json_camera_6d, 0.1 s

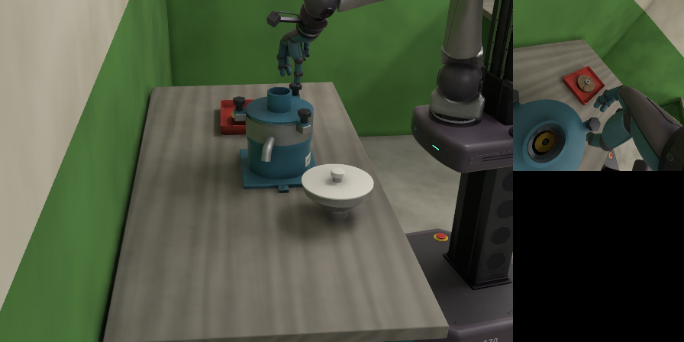R 86 -239 1621, 0 88 47, -36 -44 82, 49, tips 15 15 124, 24 79 126, 6 79 125, -10 39 62, -21 39 55. Base. Camera 784, 0 -88 -48
{"arm": {"position": [0.086, -0.239, 1.621], "rotation": [-0.933, 0.171, -0.318, -0.361, -0.442, 0.821], "gripper": 0.049, "thumb": [0.015, 0.015, 0.124], "index": [0.024, 0.079, 0.126], "middle": [0.006, 0.079, 0.125], "ring": [-0.010, 0.039, 0.062], "little": [-0.021, 0.039, 0.055]}, "base": [0.000, 0.000, 0.000]}

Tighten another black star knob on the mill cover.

{"arm": {"position": [0.069, -0.241, 1.607], "rotation": [-0.755, 0.312, -0.576, -0.655, -0.357, 0.665], "gripper": 0.049, "thumb": [0.014, 0.015, 0.124], "index": [0.024, 0.078, 0.126], "middle": [0.006, 0.079, 0.125], "ring": [-0.010, 0.041, 0.065], "little": [-0.021, 0.039, 0.057]}, "base": [0.000, 0.000, 0.000]}
